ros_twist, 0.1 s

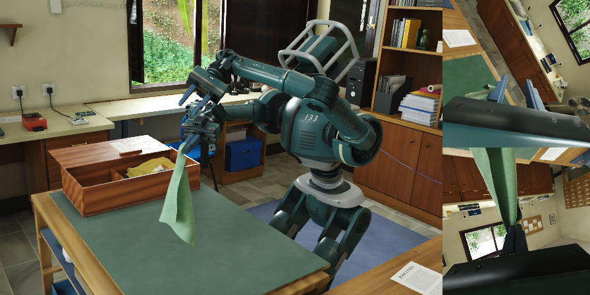R 615 48 348, 83 48 -29, -51 86 -1, 2. L 615 62 477, 81 31 -50, 56 -66 50, 35. Base. Camera 1230 1089 764, -55 -77 -32, -82 57 3

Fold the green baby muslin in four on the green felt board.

right_twist: {linear: {x: 0.000, y: 0.000, z: 0.000}, angular: {x: 0.00, y: 0.00, z: 0.00}}
right_gripper: {position: 0.000}
left_twist: {linear: {x: 0.000, y: 0.000, z: 0.000}, angular: {x: 0.00, y: 0.00, z: 0.00}}
left_gripper: {position: 0.035}
cmd_vel: {linear: {x: 0.000, y: 0.000}, angular: {z: 0.00}}
